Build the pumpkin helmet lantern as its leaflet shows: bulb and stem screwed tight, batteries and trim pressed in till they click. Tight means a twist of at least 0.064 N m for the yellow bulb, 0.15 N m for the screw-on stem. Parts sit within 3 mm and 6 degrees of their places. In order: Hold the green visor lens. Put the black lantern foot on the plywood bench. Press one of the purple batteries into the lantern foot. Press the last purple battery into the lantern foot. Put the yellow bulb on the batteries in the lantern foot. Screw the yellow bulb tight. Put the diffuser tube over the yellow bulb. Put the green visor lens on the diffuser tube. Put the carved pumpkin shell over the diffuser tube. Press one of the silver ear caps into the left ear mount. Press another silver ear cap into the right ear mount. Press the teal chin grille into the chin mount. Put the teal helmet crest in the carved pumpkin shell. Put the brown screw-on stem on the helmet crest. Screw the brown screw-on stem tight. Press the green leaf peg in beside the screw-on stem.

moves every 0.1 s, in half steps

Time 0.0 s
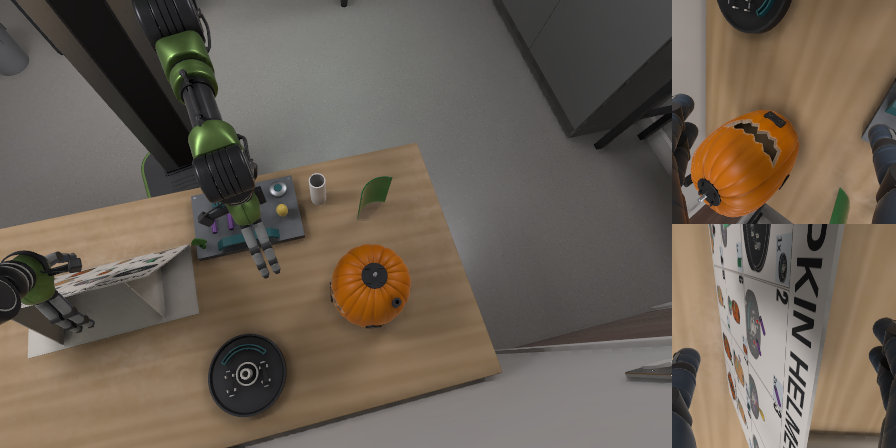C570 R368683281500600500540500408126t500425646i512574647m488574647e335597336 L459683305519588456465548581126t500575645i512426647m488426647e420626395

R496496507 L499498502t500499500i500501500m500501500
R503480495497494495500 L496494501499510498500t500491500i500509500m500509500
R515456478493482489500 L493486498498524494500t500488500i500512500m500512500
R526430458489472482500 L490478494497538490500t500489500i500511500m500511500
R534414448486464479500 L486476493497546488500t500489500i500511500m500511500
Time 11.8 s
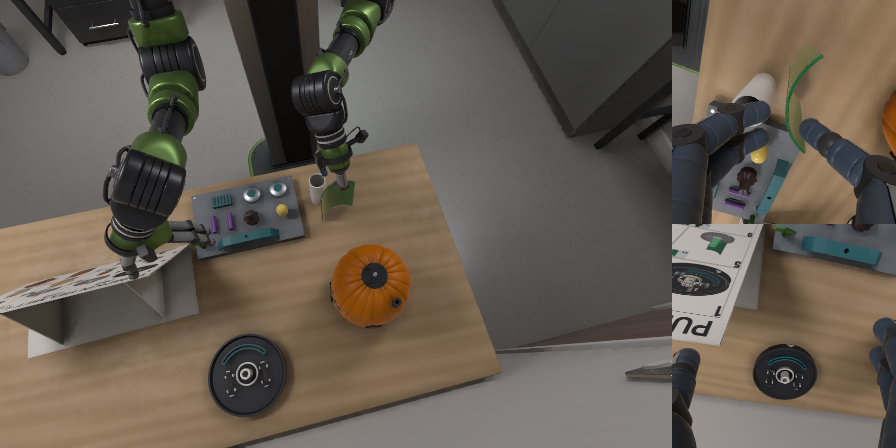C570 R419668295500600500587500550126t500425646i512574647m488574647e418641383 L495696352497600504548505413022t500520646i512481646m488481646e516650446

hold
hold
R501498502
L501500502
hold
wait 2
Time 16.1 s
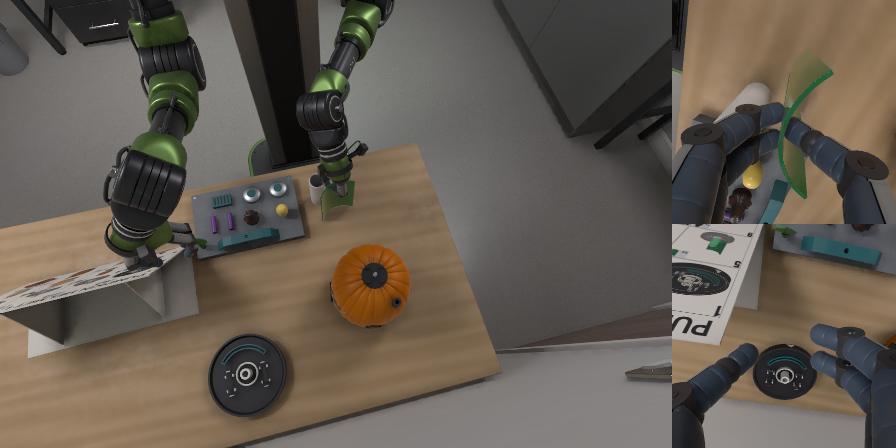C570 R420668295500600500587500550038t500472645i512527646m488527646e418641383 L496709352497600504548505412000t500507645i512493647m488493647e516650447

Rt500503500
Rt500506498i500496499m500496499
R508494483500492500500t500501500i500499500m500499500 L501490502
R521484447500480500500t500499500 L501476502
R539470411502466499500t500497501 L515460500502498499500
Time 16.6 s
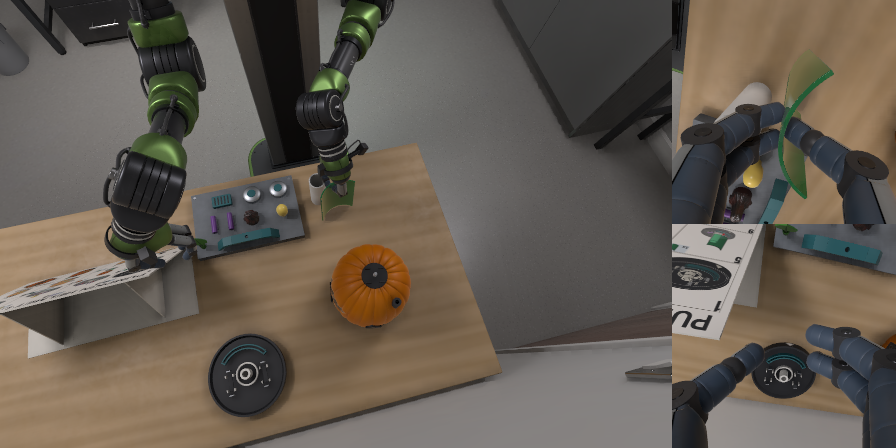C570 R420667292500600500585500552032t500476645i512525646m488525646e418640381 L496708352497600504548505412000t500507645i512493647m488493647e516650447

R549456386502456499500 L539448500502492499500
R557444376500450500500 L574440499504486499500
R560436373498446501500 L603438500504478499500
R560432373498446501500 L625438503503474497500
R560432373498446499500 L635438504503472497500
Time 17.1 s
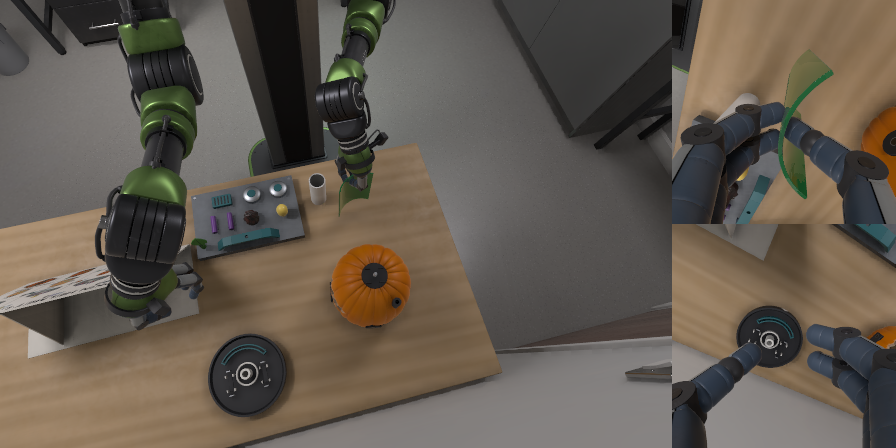C570 R430658270499600502565499576034t500474645i512525646m488525646e423628363 L509697351497600506555507417000t500507645i512493647m488493646e517650448

R560434373498446499500 L640438505503470497500
R559438371498446499500 L640438505503470497500
R555440378498448499500 L640436507503470497500
R551440394496454499500 L639436509501470498500
R538448422495464497500 L639434511501472498500
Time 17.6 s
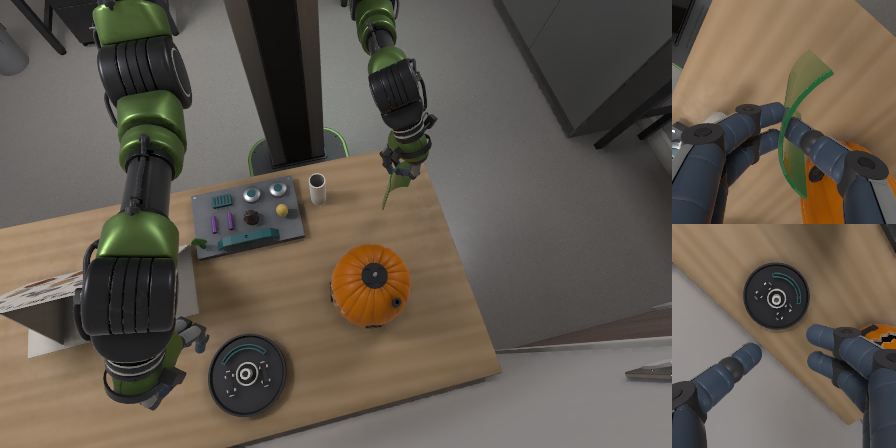C570 R441647246499600502536498593034t500474645i512525646m488525646e428606344 L535686352497600507570508429000t500507645i512493647m488493646e517650444

R523464455 L638432514499472498500
L638430516499472498500
L638428514499472498500
L636430514499474498500
L635428512499474498500
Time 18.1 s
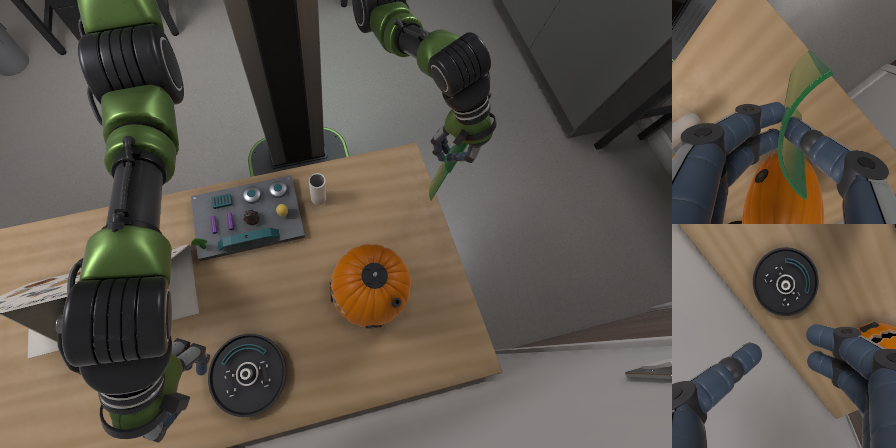C570 R444643240500600500527500596034t500474645i512525646m488525646e429599340 L561673354495600506582507443000t500507645i512493647m488493646e521649436

L635428512499476496500
L635428512497476497500
L635428512498478499500
L635426512498478499500
L635426512498480499500
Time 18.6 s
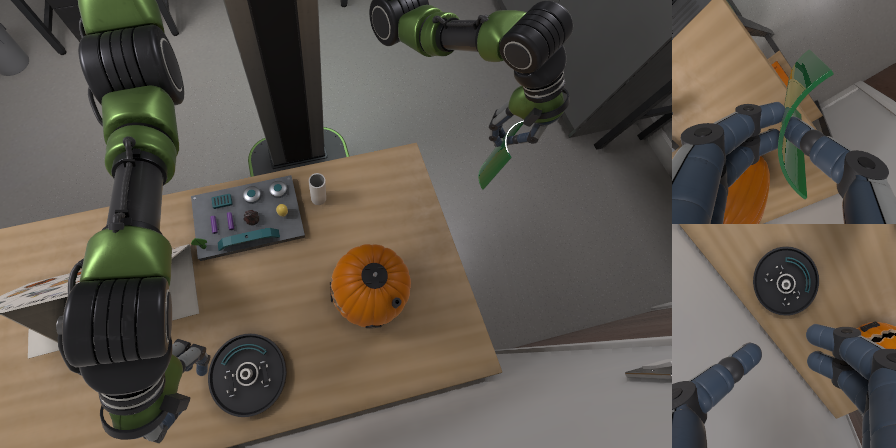C570 R444643239500600500527500596034t500474645i512525646m488525646e429599340 L587660356495600504590506457000t500507645i512493647m488493646e532646425

R499498504 L634424513498480499500
L629426518498482499500
L624428525498482499500
L608436532498484499500
L588446537498486499500
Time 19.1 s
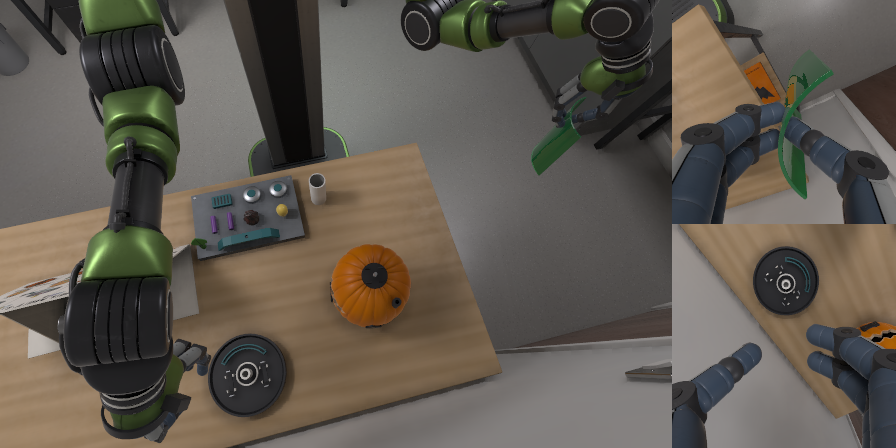C570 R445643239500600500527500596034t500474645i512525646m488525646e429599340 L611647359495600502595506468000t500507645i512493647m488493646e548639416

L560462532
L533476524
hold
hold
L499496502
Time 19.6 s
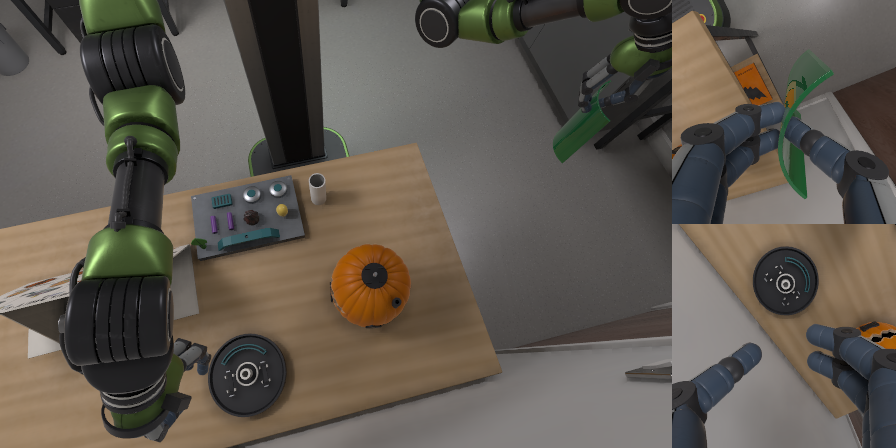C570 R445643240500600500527500596034t500474645i512525646m488525646e429599340 L619642363495600501596505471000t500507645i512493646m488493646e553636415

hold
hold
hold
hold
R497498503 L494498502t500493497
R495498503
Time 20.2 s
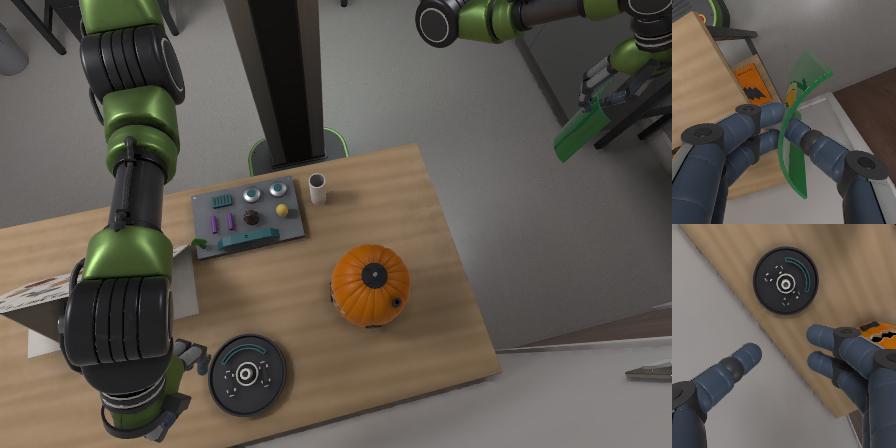C570 R445643240500600500527500596034t500474645i512525646m488525646e429599340 L619642363495600501596505471000t500507645i512493646m488493646e553636415

hold
hold
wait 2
R499500502
R499506502e501498496 L499504502e503504495
R499516502e501508496 L499514502e503514495
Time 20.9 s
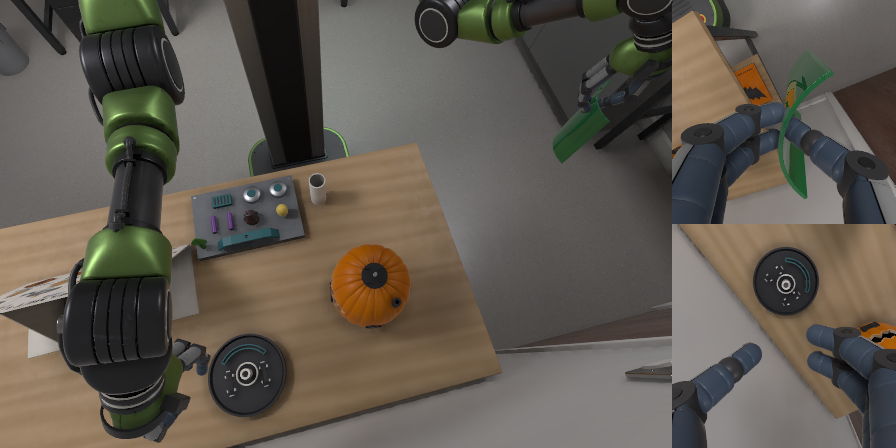C570 R444643239500600500527500596034t500474645i512525646m488525646e429599340 L619642363495600501596505471000t500507645i512493646m488493646e553637415

R497526503e501520496 L499526502e503526495
R497536503e501532496 L499536502e503536495
R497548503e501540496 L497546503e501546496
R497558503e501548498 L497556503e499554498
R497568503e501552498 L497566503e498560501
